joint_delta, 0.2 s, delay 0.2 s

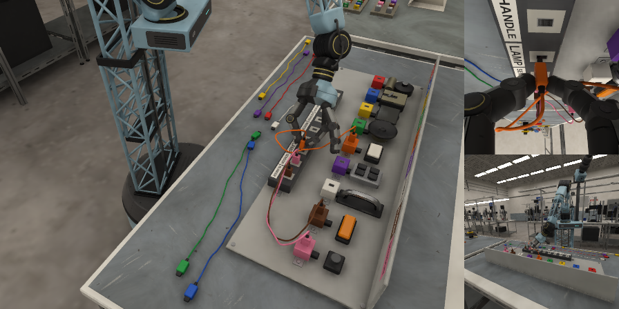R joints 8 45 -17 110 -54 34 46, 595 -392 92, -15 -60 -78, 95 -30 5, 8, tips 0 -18 175, 30 94 176, 0 14 177, -30 94 176. Torso joints 634. Base. Camera 528 -1200 773, -13 71 -69, 98 18 0

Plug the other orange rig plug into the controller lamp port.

R499509498498498495506492t500517493i500500500m500475489r500500500 B500500500
